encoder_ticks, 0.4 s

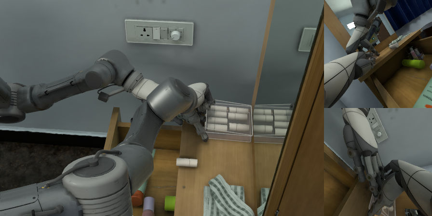R joints 94 -1 -100 71 50 -30 30, 613 341 645, 43 1 -90, 8 100 5, 73, tips 8 -14 132, 18 103 136, 7 48 68, -11 46 60. L joints -9 23 11 129 51 -58 -17, 523 345 596, 44 -25 -86, -80 32 -50, 36, tips 30 -105 101, 28 -152 108, 5 -162 115, -19 -153 109. Torso joints 452. Camera 594 -451 1547, -8 67 -74, 99 10 -2
3114,2041,905,2860,2618,1710,2386,73,8,-14,132,18,103,136,7,48,68,-11,46,60,1947,2311,2175,3518,2628,1391,1858,36,30,-105,101,28,-152,108,5,-162,115,-19,-153,109,452

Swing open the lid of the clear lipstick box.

3135,2057,912,2896,2637,1700,2376,74,8,-15,132,18,104,136,7,48,69,-11,46,60,1951,2323,2171,3522,2627,1373,1871,42,30,-105,101,29,-156,104,1,-174,97,-21,-164,95,452
